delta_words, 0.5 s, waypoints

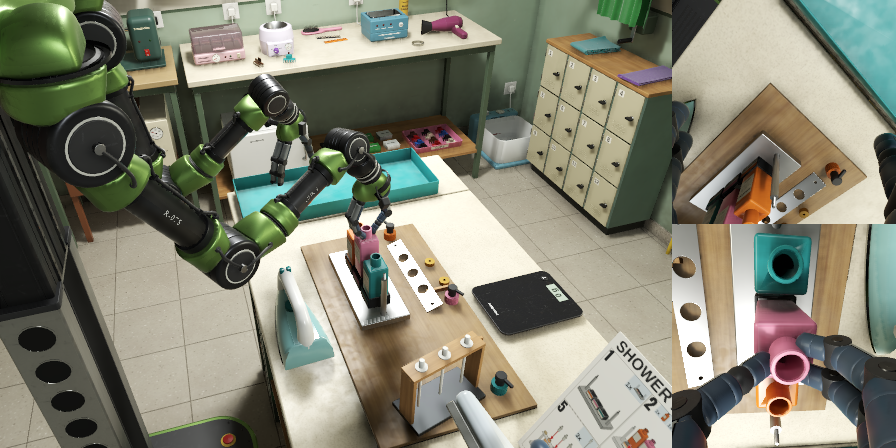R 48 807 1072, -9 99 -6, -90 -11 -42, 14, tips 0 -15 144, 12 17 146, -12 15 146. L -132 754 1283, 0 100 0, 56 0 83, 126, tips 0 75 145, 12 -74 147, -12 -74 147. Base. Camera 1006, -2 59 81, 100 3 0

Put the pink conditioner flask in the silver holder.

R right 1 down 12 away 1 tipnear 1 tipleft 1 close 14t500526487i500473487m500476488 L right 0 B500500500
